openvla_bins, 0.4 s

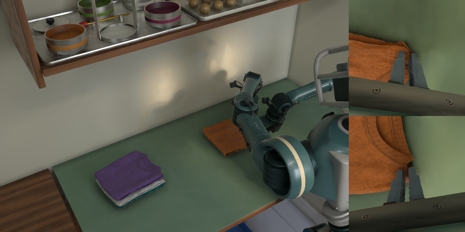R 372 85 1641, -19 66 73, 86 -24 45, 8. L 296 6 1753, -15 76 63, 86 -21 46, 9. Base. Camera 1075, -4 -80 -59

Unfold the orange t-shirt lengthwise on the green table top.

130 128 129 128 127 129 13 130 128 129 128 127 128 0 128 128 128
